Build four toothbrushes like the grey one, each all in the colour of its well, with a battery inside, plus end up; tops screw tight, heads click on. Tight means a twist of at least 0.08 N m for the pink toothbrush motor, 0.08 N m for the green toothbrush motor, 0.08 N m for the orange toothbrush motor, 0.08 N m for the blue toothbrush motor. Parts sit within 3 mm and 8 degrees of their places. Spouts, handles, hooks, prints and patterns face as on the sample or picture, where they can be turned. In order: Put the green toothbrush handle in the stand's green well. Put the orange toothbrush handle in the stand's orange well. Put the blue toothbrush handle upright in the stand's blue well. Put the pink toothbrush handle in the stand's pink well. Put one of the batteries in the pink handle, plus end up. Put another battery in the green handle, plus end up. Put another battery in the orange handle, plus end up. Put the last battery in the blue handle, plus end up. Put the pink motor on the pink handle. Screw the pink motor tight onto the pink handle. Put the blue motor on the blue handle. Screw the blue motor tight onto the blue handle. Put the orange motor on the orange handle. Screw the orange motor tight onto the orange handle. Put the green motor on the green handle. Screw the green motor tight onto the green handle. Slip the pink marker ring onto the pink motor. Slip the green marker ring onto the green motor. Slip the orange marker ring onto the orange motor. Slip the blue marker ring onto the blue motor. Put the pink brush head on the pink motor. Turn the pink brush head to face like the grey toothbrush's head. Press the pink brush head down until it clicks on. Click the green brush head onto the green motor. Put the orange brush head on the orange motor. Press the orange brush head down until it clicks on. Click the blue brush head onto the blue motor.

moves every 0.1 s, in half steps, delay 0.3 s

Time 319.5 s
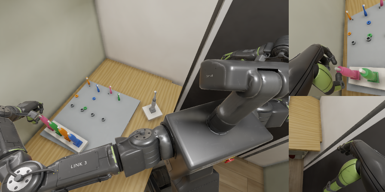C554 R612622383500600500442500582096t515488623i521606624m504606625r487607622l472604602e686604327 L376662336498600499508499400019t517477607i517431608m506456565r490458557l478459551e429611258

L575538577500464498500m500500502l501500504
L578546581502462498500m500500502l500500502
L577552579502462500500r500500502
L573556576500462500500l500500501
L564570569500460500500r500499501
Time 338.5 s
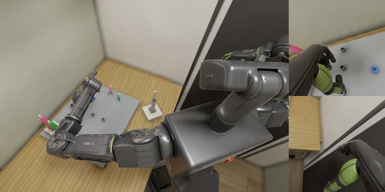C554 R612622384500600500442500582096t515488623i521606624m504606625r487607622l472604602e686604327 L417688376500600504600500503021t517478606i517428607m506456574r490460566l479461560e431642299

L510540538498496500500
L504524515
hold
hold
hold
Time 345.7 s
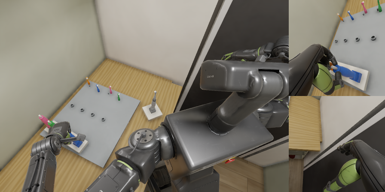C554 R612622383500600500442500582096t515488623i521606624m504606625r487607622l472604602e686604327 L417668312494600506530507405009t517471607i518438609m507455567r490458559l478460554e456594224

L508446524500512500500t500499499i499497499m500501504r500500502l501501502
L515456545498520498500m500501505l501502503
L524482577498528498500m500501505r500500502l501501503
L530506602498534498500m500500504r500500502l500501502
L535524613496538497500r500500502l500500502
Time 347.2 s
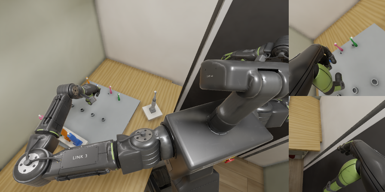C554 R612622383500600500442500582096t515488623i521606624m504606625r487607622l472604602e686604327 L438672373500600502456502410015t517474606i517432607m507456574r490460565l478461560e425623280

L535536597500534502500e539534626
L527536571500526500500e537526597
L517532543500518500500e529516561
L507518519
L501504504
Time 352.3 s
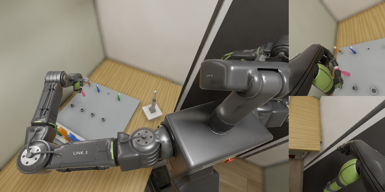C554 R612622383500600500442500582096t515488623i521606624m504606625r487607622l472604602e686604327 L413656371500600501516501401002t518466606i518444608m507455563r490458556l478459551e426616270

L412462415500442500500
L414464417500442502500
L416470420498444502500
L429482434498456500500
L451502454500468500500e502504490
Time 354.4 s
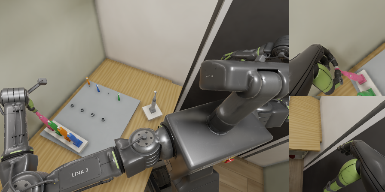C554 R612622383500600500442500582096t515488623i521606624m504606625r487607622l472604602e686604327 L375649335498600501585502448002t518466606i518444608m507455563r490458556l478459551e430611254

L500514500
hold
hold
Lt500492497i501509495
L500504500t500499499i500502499
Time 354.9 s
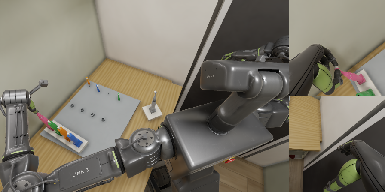C554 R613622383500600500442500582096t515488623i521606624m504606625r487607622l472604602e686604327 L375650336498600501585503448002t517466606i518443608m507455563r490457556l478459551e430611254

L502502498498500498500t500502500i500498500
L507500497499504496500t500504500i500496500
L504500499499524496500t500509500i499490500m500500502r500501501l500501501
L502498500498548498500t499512501i498487500m500501506r500500503
L502498500500570500500t500506500i499491499m500502507r500502506l500501504
L502496502500582500500m500501507r500501503
L502496502500588500500m499500506r500502506l501501506
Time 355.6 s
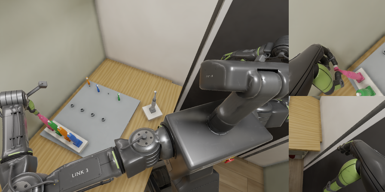C554 R612622383500600500442500582096t515488623i521606624m504606625r487607622l472604602e686604327 L376651335501600500575499433015t517474606i518434608m507456565r490457557l478459551e431611253

L501498504500592500500t500499500r500501505
L501498504502596500500l501501504
L504498503502600500500m500500501l500500502
L504500503500592500500
L504500503500578500500
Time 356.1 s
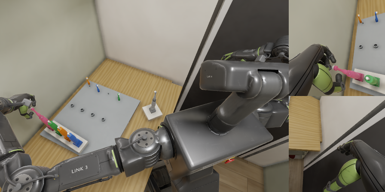C554 R612622383500600500442500582096t515488623i521606624m504606625r487607622l472604602e686604327 L376650335500600500503500400018t517476606i517430607m506456574r490460565l479461558e427613262

L504498501500552500500
L504496499498524500500
L502498498498506502500
hold
L500498498
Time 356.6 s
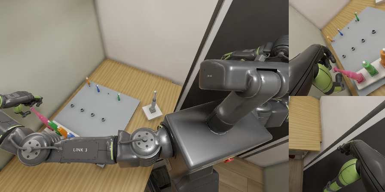C554 R612622384500600500442500582096t515488623i521606624m504606625r487607622l472604602e686604327 L376650336501600500447501415018t517476606i517430607m506457574r490459566l479461559e424615284

Lt500495500i500504500
L498496502500498500500
L498494502i500504500
L500496500500498500500i500504500
Li500504500
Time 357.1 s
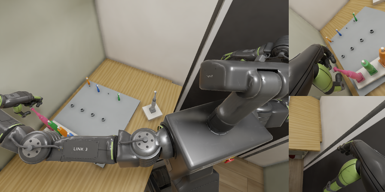C554 R612622383500600500442500582096t515488623i521606624m504606625r487607622l472604602e686604327 L376650336500600500447500415013t517473606i517433607m506457574r490459566l479461559e424615284

L500498498t500503500i501504500
Lt500504500i501505500
hold
L502498500500486500500i500505500
L500498500500462500500i500505500
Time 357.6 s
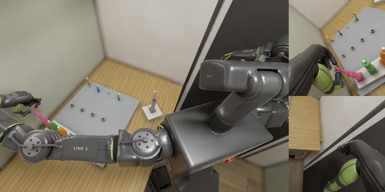C554 R612622383500600500442500582096t515488623i521606624m504606625r487607622l472604602e686604327 L375650335500600500448500415011t517473606i518438607m506457574r490459566l479461559e424614285

L498496498500436502500i500505500
L501496496500414502500i501505500
L503496496500404500500i501505500
L502496498502404500500t500499500i500501500e523480419
Re500498498 L502496500502408502500t500496499i500502498m500500499r500500499
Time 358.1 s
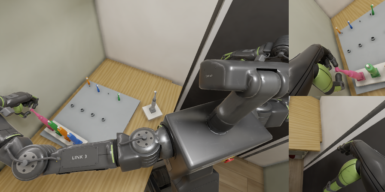C554 R612622383500600500442500582096t515488623i521606624m504606625r487607622l472604602e686604327 L375650335500600499489499401009t517474606i519445608m506457574r490459566l479461559e426614267

L502496500502410500500t500495500i500502500m500500501r500500501e512492463
L500498500502412500500t500495500
L500498500502418500500t500496501m500500501r500500501
L500498500500432500500t500495500
L500498500500460500500t500495500
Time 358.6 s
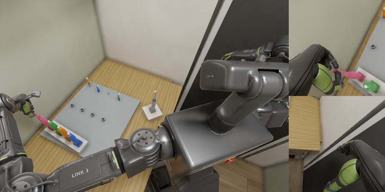C554 R612622383500600500442500582096t515488623i521606624m504606625r487607622l472604602e686604327 L375650335500600500567500426002t517470606i519448608m506457574r490460566l479461559e431611253

L500498500500484500500t500495500
Lt500495500
Lt500495500
Lt500495500
Lt500499499i500501499
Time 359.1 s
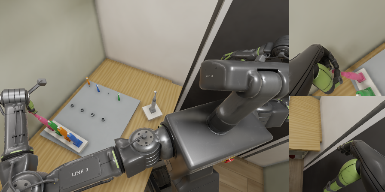C554 R612622383500600500442500582096t515488623i521606624m504606625r487607622l472604602e686604327 L375650334500600500588500452000t517463607i519449608m506457574r490460566l479461559e430611254

L502500502t501497498i501504498m500500499r500500499
L503500505t501497497i501505497m500500497r500500497l501500497
hold
Lt501496498m500500497r500500497
Lt501495497i501504497m500500497r500500497l500500498
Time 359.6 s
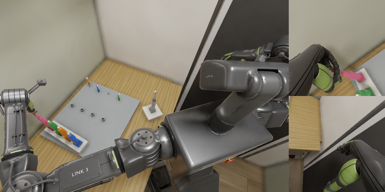C554 R612622383500600500442500582096t515488623i521606624m504606625r487607622l472604602e686604327 L375650335500600500588500452000t517460606i520449608m506457573r490460565l479461559e430611254

Lt501494497i501505497m500500497l500500498
Lt501493496i501506496m500500497r500500497l500500498
Lt501492496i501507496m500500497r500500497l500499498
Lm500500497l500499498
Lt500497498i500503498m500500497r500499497l500499498
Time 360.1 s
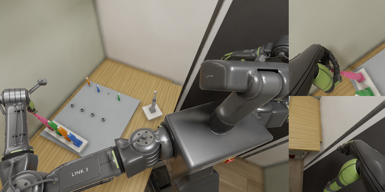C554 R612622383500600500442500582096t515488623i521606624m504606625r487607622l472604602e686604327 L375650335500600500588500452000t518460606i520450607m506457569r490460561l479461555e430611254

Lt500499499i500501499l500499498
Li500500499m500499499r499498499l500499500
Lt501499499m500499501r499499501l500500501
Lm500499502r499500502l500501502
Lm500500502r500500502
L500500502m500500502l501501501
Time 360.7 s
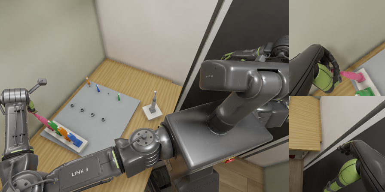C554 R612622383500600500442500582096t515488623i521606624m504606625r487607622l472604602e686604327 L375650335500600500588500452000t517461606i519449607m506456565r490458558l478459553e430611254

L501502506r500500501l501500501
L503504509
L501508504
L502508502
hold
hold
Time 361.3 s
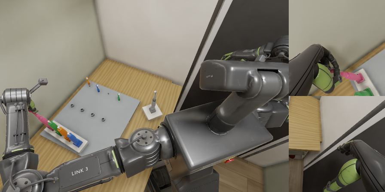C554 R612622383500600500442500582096t515488623i521606624m504606625r487607622l472604602e686604327 L375652336500600500588500452000t518461606i519449607m506456567r490459560l479460555e430611255

hold
L502500502
L503502505
L503504505
L502506502i500502500
Lm500500501
L502504500
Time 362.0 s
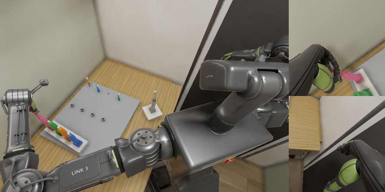C554 R612622383500600500442500582096t515488623i521606624m504606625r487607622l472604602e686604327 L376653336500600500588500452000t518461606i519449607m506456567r490459560l479460555e430611255

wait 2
L500502500
L500500498t500502500i500497500m500500502r500500502l500500501
L501500494t500509501i499488500r500502503l500500502
L500502488500504500500t500514501i498482500m500500502r500501505
L502502490500528500500t500513502i498485500m500502505r500501503l500500502
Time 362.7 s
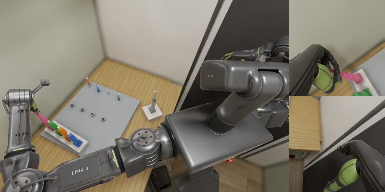C554 R612622383500600500442500582096t515488623i521606624m504606625r487607622l472604602e686604327 L376653336500600500588500452000t518461606i519449608m507456567r490459561l479460555e430611255

L503502496498554500500m500502506r500500502
L500498500498572500500t499502500m499501506r500500502l500500502
L500494502500580498500m499499505r500500501
L500492502500586498500m499499505
L500488502500590500500t500500499m500498504l501501501
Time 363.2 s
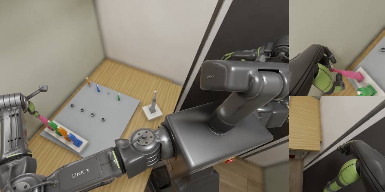C554 R613622383500600500442500582096t515488623i521606624m504606625r487607622l472604602e686604327 L376652335500600500566500425017t517476608i517431608m506458572r490460565l478460558e431610252

L502486502502592500500
L504490503502594500500m500500499
L502494502500596500500
Re500500500 L502498502500586500500m500500498e483504621
L504500503500572500500
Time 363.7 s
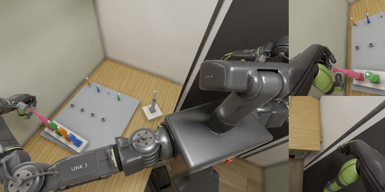C554 R612622383500600500442500582096t515488623i521606624m504606625r487607622l472604602e686604327 L376650335500600500490500401017t517475606i517430608m506456577r490460566l479461559e427614265

L504496501500550502500m500500499
L504498499498522500500
L503498496
hold
hold
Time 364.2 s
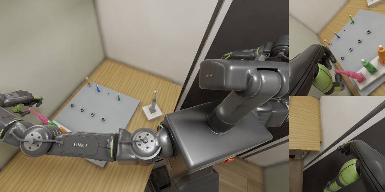C554 R612622384500600500442500582096t515488623i521606624m504606625r487607622l472604602e686604327 L376650336501600501439501421017t517475606i517430608m506457575r490460566l479461559e425613290

hold
L492500499500504502500t501495500i501505500
L492500499500508502500
L500498500500508500500i500505500
Li500505500
